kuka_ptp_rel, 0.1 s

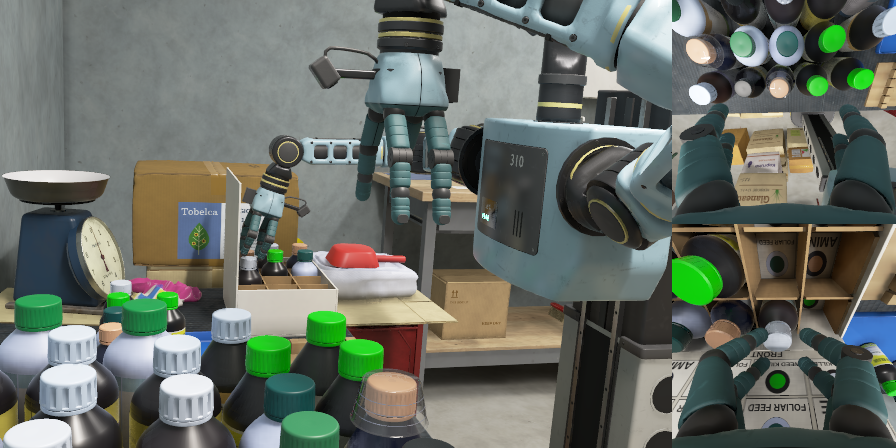R joints 109 99 -111 99 88 -72 -91, 429 -533 901, 29 2 -96, -4 100 1, 32, tips 19 -24 131, 19 24 131, -19 24 131, -19 -24 131. L joints 144 66 -111 111 -59 110 -44, 372 288 1137, 0 0 -100, 0 -100 0, 112, tips 19 66 131, 19 -66 131, -19 -66 131, -19 66 131. Torso joints 650. Base. Camera 570 913 1226, -21 -96 -18, -98 21 6

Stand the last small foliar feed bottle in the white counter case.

R: PTP_REL {A1 -0.09, A2 0.47, A3 0.97, A4 4.67, A5 -0.91, A6 -1.22, A7 4.26}
R: GRIP(31.5)
